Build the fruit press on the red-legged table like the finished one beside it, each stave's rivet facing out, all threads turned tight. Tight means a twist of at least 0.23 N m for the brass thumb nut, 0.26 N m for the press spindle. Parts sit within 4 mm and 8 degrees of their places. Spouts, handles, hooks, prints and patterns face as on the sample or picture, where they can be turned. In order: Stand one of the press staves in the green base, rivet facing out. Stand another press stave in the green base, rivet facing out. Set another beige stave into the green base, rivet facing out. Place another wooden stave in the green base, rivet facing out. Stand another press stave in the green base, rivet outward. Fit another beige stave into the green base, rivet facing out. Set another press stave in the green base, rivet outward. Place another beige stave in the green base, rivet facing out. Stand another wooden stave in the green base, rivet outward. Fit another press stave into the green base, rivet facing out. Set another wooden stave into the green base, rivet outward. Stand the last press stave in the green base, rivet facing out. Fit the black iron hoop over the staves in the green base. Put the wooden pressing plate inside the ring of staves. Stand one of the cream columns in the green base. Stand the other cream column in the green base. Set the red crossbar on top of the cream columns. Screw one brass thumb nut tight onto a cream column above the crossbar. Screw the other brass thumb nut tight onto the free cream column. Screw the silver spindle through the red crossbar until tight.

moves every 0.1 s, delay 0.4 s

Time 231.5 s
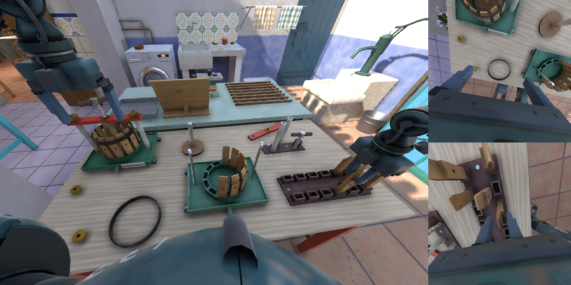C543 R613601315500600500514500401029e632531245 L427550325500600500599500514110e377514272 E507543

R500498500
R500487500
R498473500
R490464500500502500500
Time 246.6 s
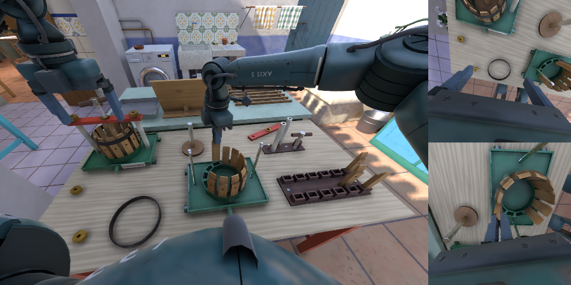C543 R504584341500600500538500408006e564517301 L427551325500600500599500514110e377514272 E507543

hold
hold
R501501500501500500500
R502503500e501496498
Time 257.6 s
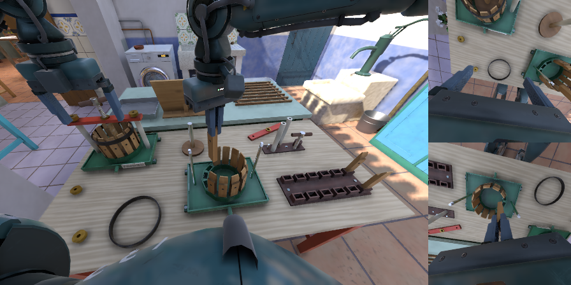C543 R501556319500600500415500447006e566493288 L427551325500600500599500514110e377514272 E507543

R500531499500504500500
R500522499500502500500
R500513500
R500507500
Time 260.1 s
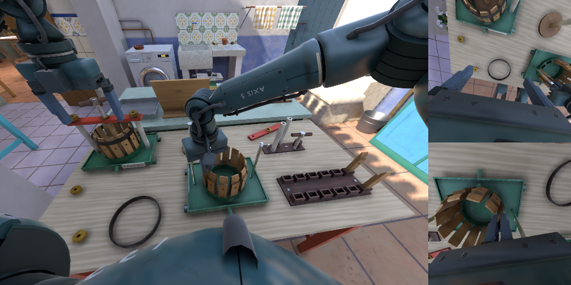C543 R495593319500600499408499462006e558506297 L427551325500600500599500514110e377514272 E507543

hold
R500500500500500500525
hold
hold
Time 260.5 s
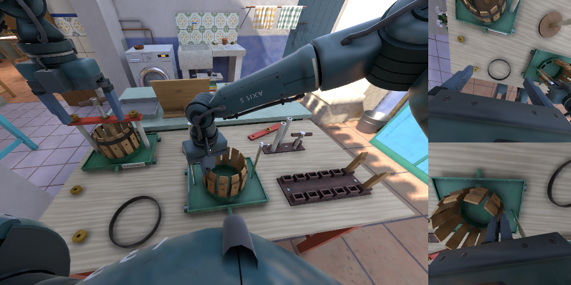C543 R495595319500600499408499462006e557507298 L427551325500600500599500514110e377514272 E507543

hold
R500498500
R500489500
R501479500
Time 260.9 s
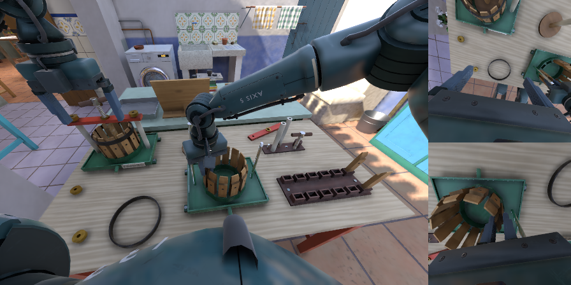C543 R495595319500600499408499462021e557507298 L427551325500600500599500514110e377514272 E507543

R507478500500499500500
R516483499500497500500
R531490498500494500500
R545495496500491500500
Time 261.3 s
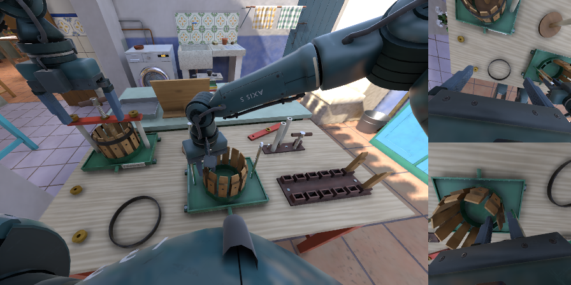C543 R495594319500600499408499462031e558506297 L427551325500600500599500514110e377514272 E507543

R554498495500489500500e548494486
R557499495500488500500e550496482
R557500495500486500500
R557500494500485499500
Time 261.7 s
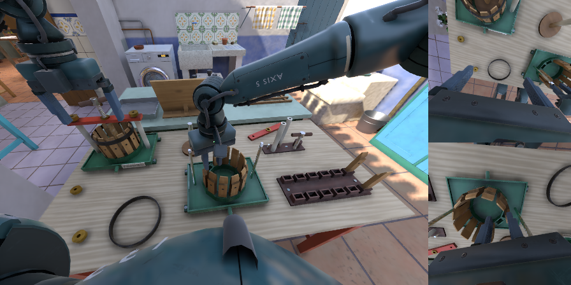C543 R500587319500600499409499459031e566502294 L427551325500600500599500514110e377514272 E507543

R557500494500485499500
R556499495500484500500
R557500496500484500500e543510468
R557500497500483499500e542516466
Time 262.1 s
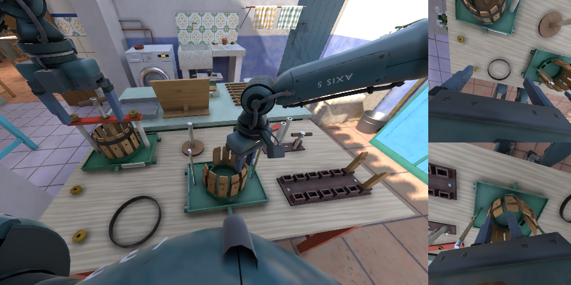C543 R522586316499600499417499445031e587501287 L427551325500600500599500514110e377514272 E507543

R557499499500483499500e540525467
R557500503499482499500
R556500509500482500500
R555500514500483500500e521523476
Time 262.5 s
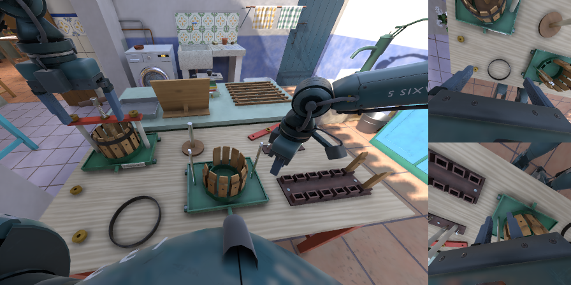C543 R546586313499600500432499427031e607505275 L427551325500600500599500514110e377514272 E507543

R554500517500483499500e515521483
R554500520500483499500
R553500521500483499500
R552500521500483500500
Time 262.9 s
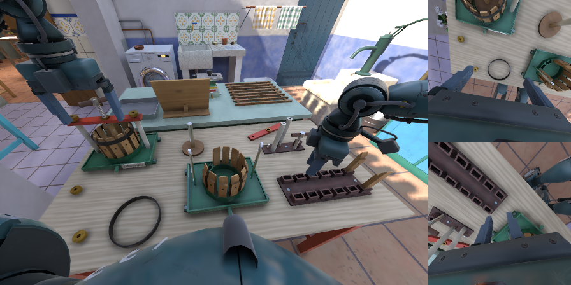C543 R573586314499600500456499410031e622515261 L427551325500600500599500514110e377514272 E507543

R552500521500484500500
R552500522500485500500
R551500521500486500500e496501510
R549501521500487500500e494501513
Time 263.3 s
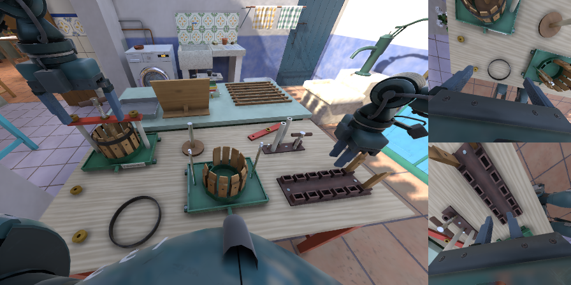C543 R594586321500600500476500403031e627523255 L427551325500600500599500514110e377514272 E507543

R544501519500490499500e492500516
R536503516500492499500
R524504511501494499500
R514507506
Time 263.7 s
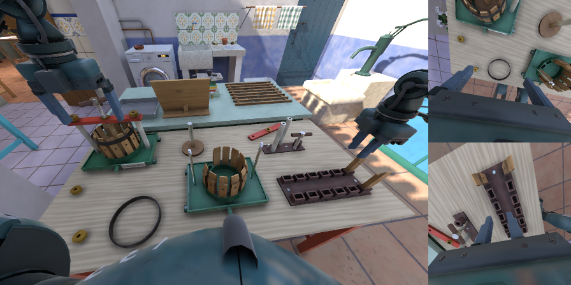C543 R619586330499600499500499400031e627525257 L427551325500600500599500514110e377514272 E507543

R506507503500499500500
R501506502
R500504501
hold
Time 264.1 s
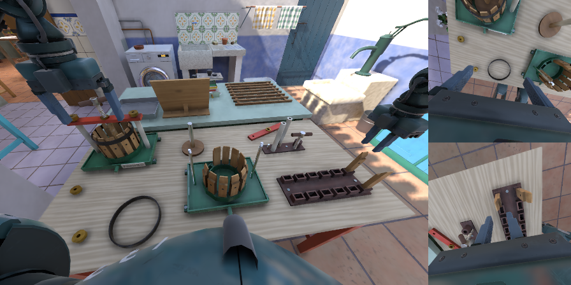C543 R635587336500600500513500401031e624526263 L427551325500600500599500514110e377514272 E507543

R500501500
hold
hold
hold
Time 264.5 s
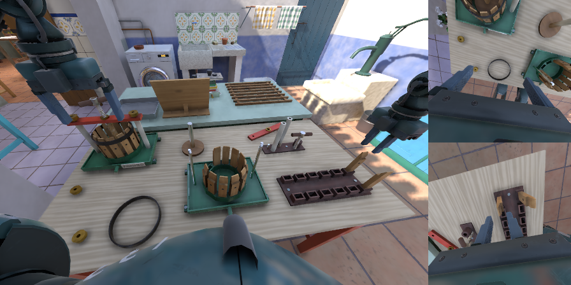C543 R636589337500600500513500401031e624527265 L427551325500600500599500514110e377514272 E507543

R500509500
R500519500
R501525499
R501524500501499500500
R500518500
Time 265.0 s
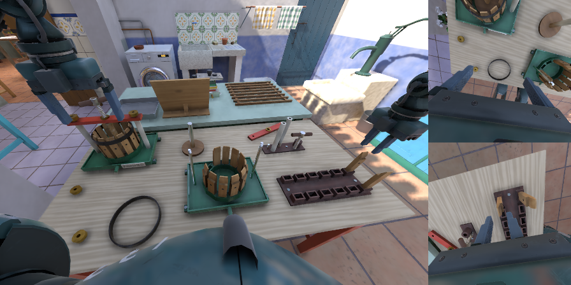C543 R636590337500600500513500401031e624527265 L427551325500600500599500514110e377514272 E507543

R500510500
R500503500
hold
R500500500500500500469
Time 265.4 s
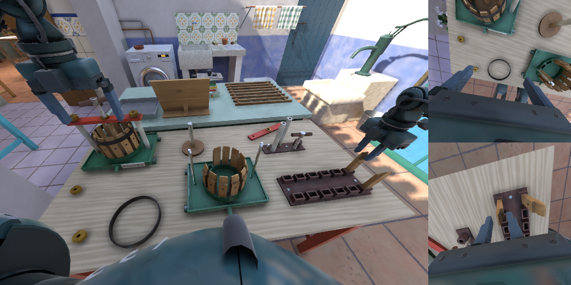C543 R637600337500600500514500401031e624530265 L427551325500600500599500514110e377514272 E507543

hold
hold
hold
hold
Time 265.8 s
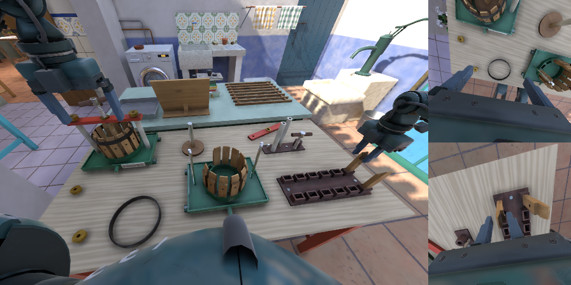C543 R637601337500600500514500401031e624531265 L427551325500600500599500514110e377514272 E507543

hold
R500499500
R500488500
R498476501500501500500
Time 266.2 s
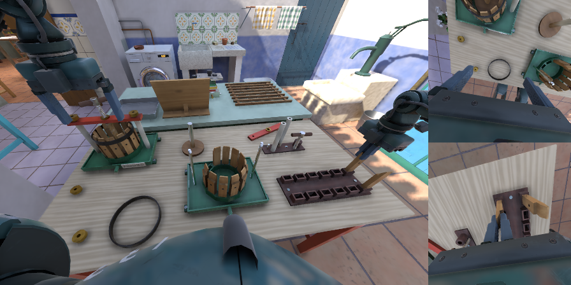C543 R637601337500600500514500401006e624531266 L427551325500600500599500514110e377514272 E507543

R489470503500504500500
R478471505500506500500
R464475506500509500500
R454480508500512500500e492483507
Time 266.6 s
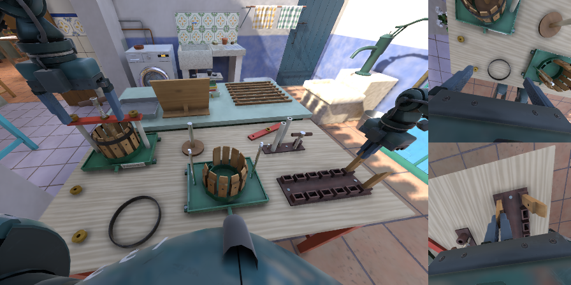C543 R637600337500600500514500401006e624531265 L427551325500600500599500514110e377514272 E507543

R448484509500514500500e490484510
R446485510500515500500
R447486510500515500500
R447486509500516500500
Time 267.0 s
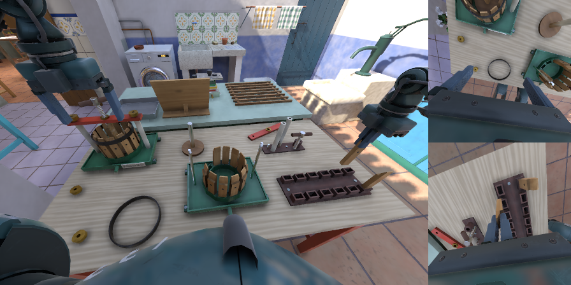C543 R625587339500600500503500400006e623526265 L427551325500600500599500514110e377514272 E507543

R446486509500517500500
R446486509500518500500e478485518
R447486509500519500500e475485519
R447486508500519500500e474486518
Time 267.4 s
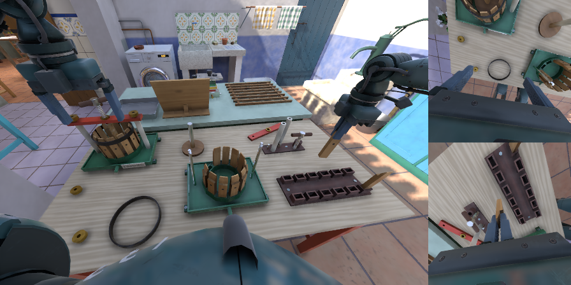C543 R606581343500600500484500401006e618520271 L427551325500600500599500514110e377514272 E507543

R447486505501519501500e474486517
R446485501501520501500
R447485497500520500500
R447486493500520500500
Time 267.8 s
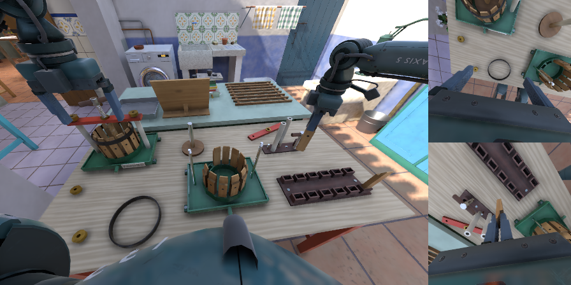C543 R583575347501600500459500409006e609514279 L427551325500600500599500514110e377514272 E507543

R447486488500520500500
R448485485500520500500
R449486484500520500500
R448486484500520500500e469482503
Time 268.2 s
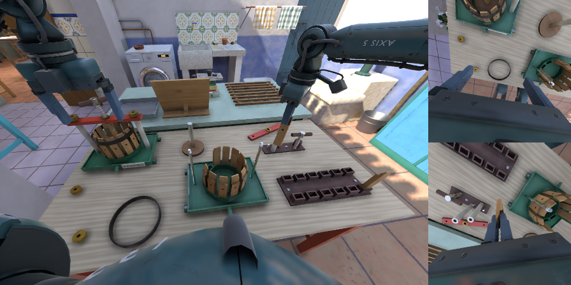C543 R557568348500600500432500426006e598508285 L427551325500600500599500514110e377514272 E507543

R448486484500519500500e466482502
R449485484500519500500e465484501
R449486484500518500500e465487500
R449488484500518500500e463489500
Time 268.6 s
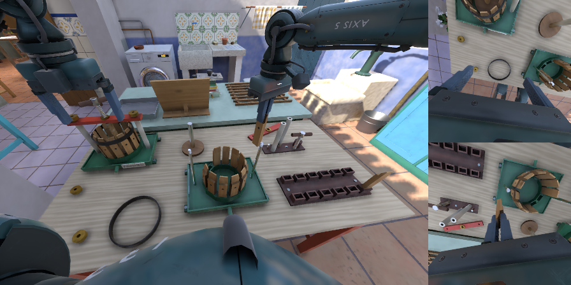C543 R535562342500600500414500449006e587502288 L427551325500600500599500514110e377514272 E507543

R452494485500516500500e465492499
R458502486500514501500
R468514489500512501500
R477526493500511500500
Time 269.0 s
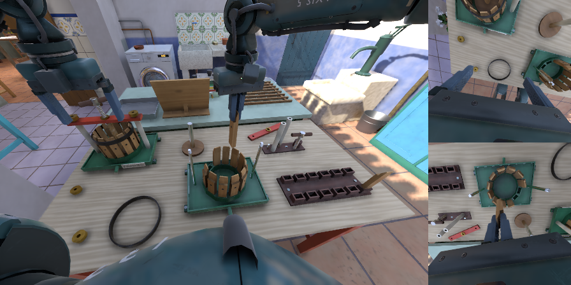C543 R513556335501600500403500474006e571495289 L427551325500600500599500514110e377514272 E507543

R487538496500510500500
R494545498500510500500
R498545499500510500500
R499540499500509500500
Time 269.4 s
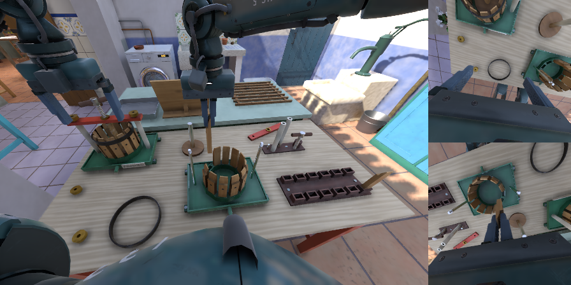C543 R497559331500600500400500494006e558493289 L427551325500600500599500514110e377514272 E507543

R500531499501506500500
R500523500501503500500
R500513500
R500508500
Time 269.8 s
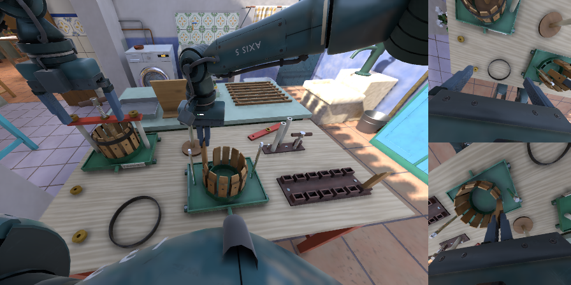C543 R494577330500600500400500509006e554499293 L427551325500600500599500514110e377514272 E507543

R500504500
R500502500
hold
hold
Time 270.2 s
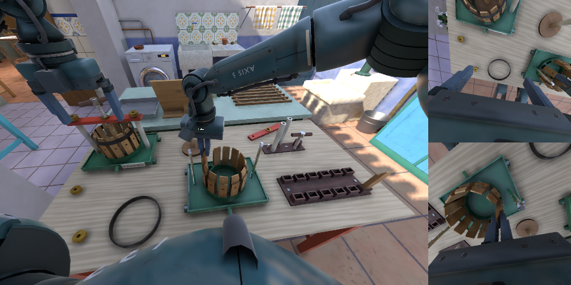C543 R494586330500600500401500513006e552502295 L427551325500600500599500514110e377514272 E507543

R500500500
R500502500500500501500
R500504500
R501505501500500501500
R500505501
R500505500
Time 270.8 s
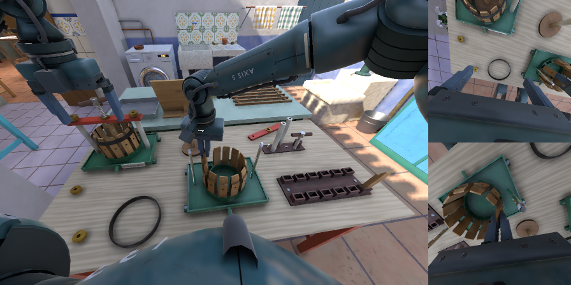C543 R494587330500600500401500513006e552503295 L427551325500600500599500514110e377514272 E507543

R500506500
R500506500
R500506500
R500506500
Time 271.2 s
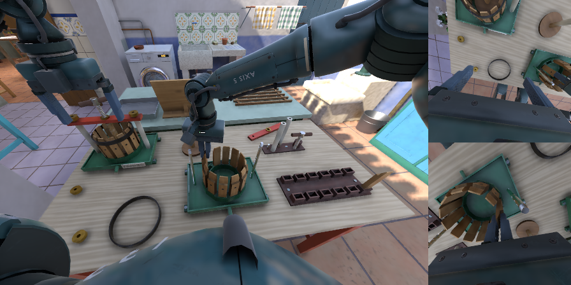C543 R494588330499600500401499513006e553504296 L427551325500600500599500514110e377514272 E507543

R500506500e497500500
R500505500
R500505500
R500506500
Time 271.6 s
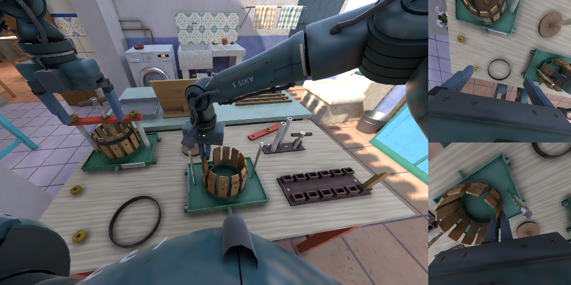C543 R494591330499600500401499513006e552505296 L427551325500600500599500514110e377514272 E507543

R500506500
R500505500
hold
hold
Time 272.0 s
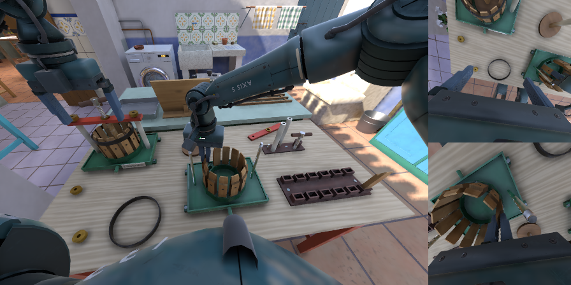C543 R494593330499600500401499513006e551506297 L427551325500600500599500514110e377514272 E507543

hold
R500500500500500500525
hold
hold
